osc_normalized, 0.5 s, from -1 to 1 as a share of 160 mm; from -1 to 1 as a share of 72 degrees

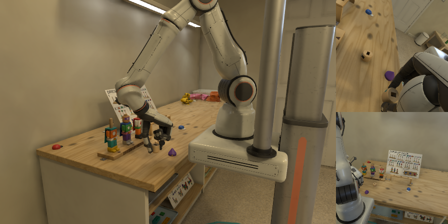R 362 118 63, 0 0 -100, -37 -93 0, 15, tips 22 40 176, 22 91 178, 9 61 97, -14 57 87, -30 57 78. Base. Camera -113 870 415, 47 -86 -21, -88 -48 0

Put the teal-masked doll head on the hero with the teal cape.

[0.477, 0.104, 0.502, -0.007, 0.006, -0.436, 1.00, 0.000, 0.000, 0.000, 0.000, 0.000, 0.000, 0.001, 0.009, -0.037, 0.002, 0.008, -0.035, -0.008, 0.012, -0.032, 0.000, 0.000, 0.000]
